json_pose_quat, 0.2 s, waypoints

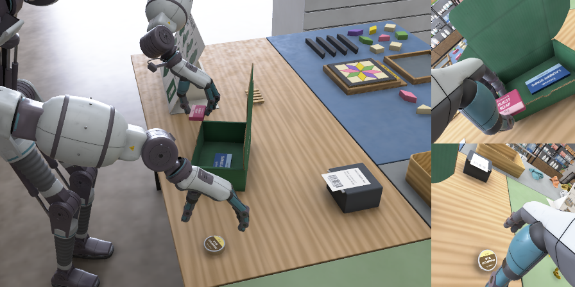R 752 -539 106, -1 0 -100, 100 2 -1, 119, tips 22 -14 152, 30 130 153, 6 130 154. L 630 -87 148, 0 -1 -100, -100 -5 0, 43, tips 23 -26 153, 30 -89 155, 6 -90 154. Base. Camera 916 -1383 941, -14 80 -58, 99 15 -4
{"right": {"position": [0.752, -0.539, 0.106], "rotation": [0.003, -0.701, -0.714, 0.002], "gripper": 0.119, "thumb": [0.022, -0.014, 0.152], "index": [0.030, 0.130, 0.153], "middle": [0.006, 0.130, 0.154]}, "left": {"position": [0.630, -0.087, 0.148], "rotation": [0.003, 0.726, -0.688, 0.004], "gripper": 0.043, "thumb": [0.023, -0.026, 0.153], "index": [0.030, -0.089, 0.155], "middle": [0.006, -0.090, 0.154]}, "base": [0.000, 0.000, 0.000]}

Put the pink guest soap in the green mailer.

{"right": {"position": [0.752, -0.539, 0.105]}, "left": {"position": [0.624, -0.127, 0.148], "rotation": [0.004, 0.724, -0.690, 0.002], "gripper": 0.029, "thumb": [0.023, -0.038, 0.151], "index": [0.030, -0.081, 0.153], "middle": [0.006, -0.086, 0.153]}}
